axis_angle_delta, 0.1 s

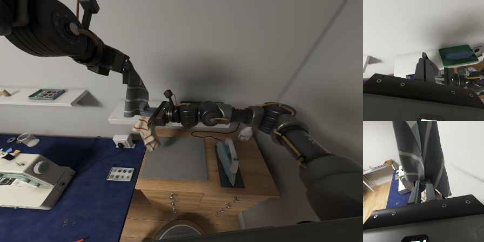R 555 121 1293, 39 90 -18, 92 -40 0, 12. L 550 141 1496, 81 -19 -55, -38 -88 -26, 2. Base. Head -5 45. Camera 131 -7 1645, 70 -6 -71, -9 -100 0

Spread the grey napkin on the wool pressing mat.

right position: -0.1 0.0 0.0; gripper: 0.8
left position: 0.0 0.0 0.0; gripper: 0.3
base: 0.0 0.0 0.0
